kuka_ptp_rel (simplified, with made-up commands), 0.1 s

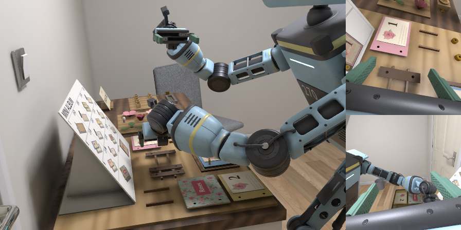R joints 90 30 -21 87 -53 84 -48, 519 -134 383, -17 98 -9, 98 18 9, 110. L joints 84 6 -48 68 -104 69 -45, 608 -76 61, 7 -75 -65, -100 -9 -1, 110. Torso joints 395. Base. Camera 604 1015 482, -4 -96 -29, -100 6 -7

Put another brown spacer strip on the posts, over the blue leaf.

L: PTP_REL {A1 -0.52, A2 0.00, A3 -0.14, A4 -0.44, A5 -0.25, A6 -0.72, A7 -0.36}
